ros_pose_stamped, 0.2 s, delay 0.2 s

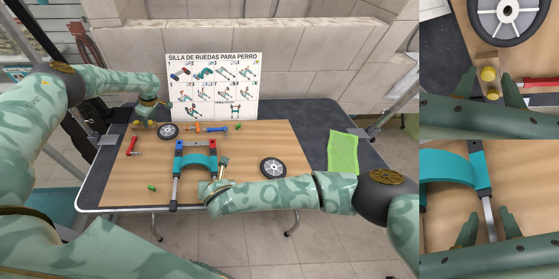R 389 111 35, 51 23 -83, 41 -91 0, 38. L 553 494 53, -2 25 -97, -100 -3 1, 44. Base. Head 22 50. Camera 134 29 599, 59 24 -77, 38 -93 0
right_pose: {position: {x: 0.3888, y: 0.1109, z: 0.0349}, orientation: {x: -0.935, y: -0.198, z: -0.289, w: 0.063}}
right_gripper: {position: 0.0379}
left_pose: {position: {x: 0.5535, y: 0.4939, z: 0.0529}, orientation: {x: -0.713, y: 0.690, z: 0.094, w: 0.086}}
left_gripper: {position: 0.0436}
base: {forward: 0.0000, left: 0.0000, turn_left: 0.000}
head: {pan: 0.385, tilt: 0.876}

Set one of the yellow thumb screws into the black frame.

right_pose: {position: {x: 0.3898, y: 0.1111, z: 0.0286}, orientation: {x: -0.934, y: -0.198, z: -0.289, w: 0.063}}
left_pose: {position: {x: 0.5537, y: 0.4941, z: 0.0463}, orientation: {x: -0.712, y: 0.690, z: 0.093, w: 0.087}}
head: {pan: 0.382, tilt: 0.876}
